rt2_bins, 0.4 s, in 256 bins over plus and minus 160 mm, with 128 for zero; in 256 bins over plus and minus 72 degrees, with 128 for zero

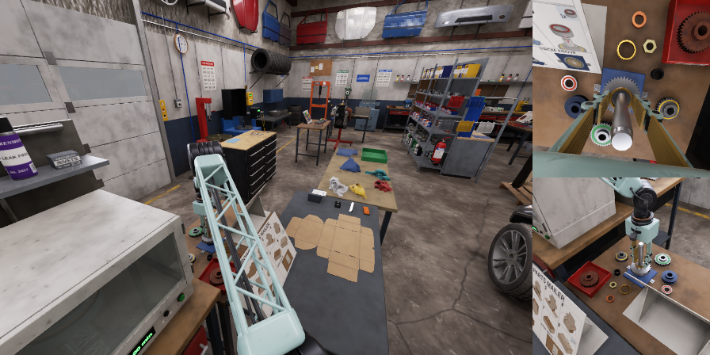R 767 -676 111, 0 0 -100, 0 100 0, 56. Camera 17 125 989, 36 -83 -43, -92 -40 0

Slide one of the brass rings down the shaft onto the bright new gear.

0 128 128 127 128 128 128 193
